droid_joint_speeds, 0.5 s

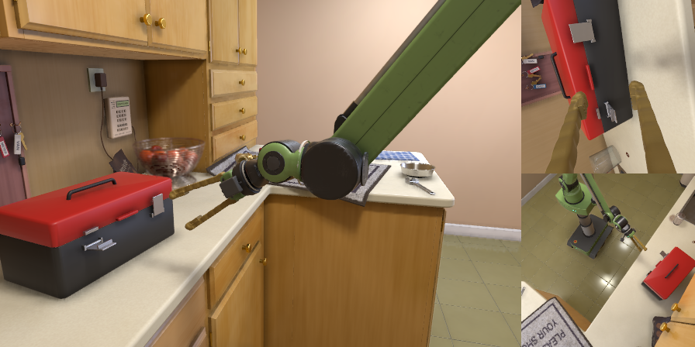R joints -73 34 143 5 29 82, 295 843 156, 21 85 -49, -10 -48 -87, 58. Torso joints 321. Camera -441 559 433, 96 15 -25, 16 -99 0

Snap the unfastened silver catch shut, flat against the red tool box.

[-0.20, 0.28, 0.06, -0.51, -0.25, 0.60, 0.40, 0.000]
